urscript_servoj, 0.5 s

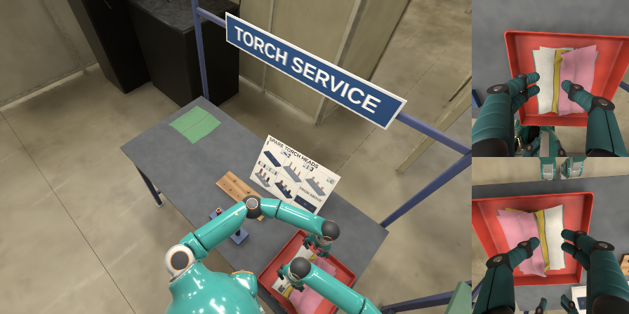R joints 97 54 -71 132 99 -87 9, 297 -88 1002, 0 1 -100, 1 100 1, 34, tips 0 -26 146, 12 25 147, -12 25 146. L joints 106 17 -76 66 -82 90 -21, 474 -90 1002, -1 -1 -100, -1 -100 1, 34, tips 0 26 146, 12 -25 147, -12 -25 146. Torso joints 482. Base. Camera 2 -70 2166, 41 41 -82, 70 -71 0
servoj([1.6870, 0.9433, -1.2383, 2.3045, 1.7239, -1.5202, 0.1618]) # right
rq_move(187) # right
set_thumb([0.000, -0.026, 0.146]) # right
set_index([0.012, 0.025, 0.147]) # right
set_middle([-0.012, 0.025, 0.146]) # right
servoj([1.8424, 0.3029, -1.3312, 1.1437, -1.4284, 1.5639, -0.3660]) # left
rq_move(186) # left
set_thumb([0.000, 0.026, 0.146]) # left
set_index([0.012, -0.025, 0.147]) # left
set_middle([-0.012, -0.025, 0.146]) # left
set_torso([0.482])
set_base([0.000, 0.000, 0.0000])

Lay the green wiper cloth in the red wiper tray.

servoj([1.6881, 0.9422, -1.2383, 2.3055, 1.7242, -1.5206, 0.1641]) # right
rq_move(186) # right
set_index([0.012, 0.025, 0.146]) # right
servoj([1.8423, 0.3049, -1.3309, 1.1478, -1.4285, 1.5636, -0.3639]) # left
set_base([0.001, 0.046, 0.0000])
